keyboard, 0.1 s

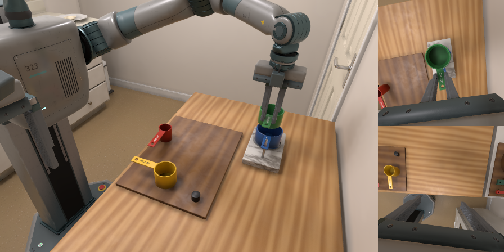R -278 313 269, 0 100 0, -48 0 -87, 128. L 248 415 636, 0 100 0, 90 0 -43, 21. Camera 568, 1 58 82, 100 -1 0

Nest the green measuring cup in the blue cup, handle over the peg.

L> d1 f1 x21
